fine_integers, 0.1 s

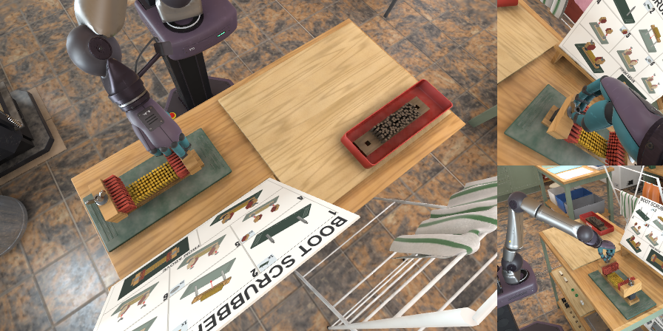R 510 -245 144, 3 0 -100, 99 10 3, 8, tips 15 34 124, 24 57 125, 7 57 125, -10 43 56, -22 42 51. Base. Camera 783 -242 660, -26 19 -95, 57 82 1
51009,-24530,14386,20893,23166,353,802,1494,3435,12425,2403,5734,12507,676,5741,12540,-997,4340,5554,-2163,4155,5106,0,0,0

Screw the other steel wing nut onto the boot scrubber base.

51022,-24450,14108,20901,23157,353,0,1545,4802,11980,2240,5014,12244,616,5099,12247,-997,4299,5561,-2124,4151,5114,-20,8,-1
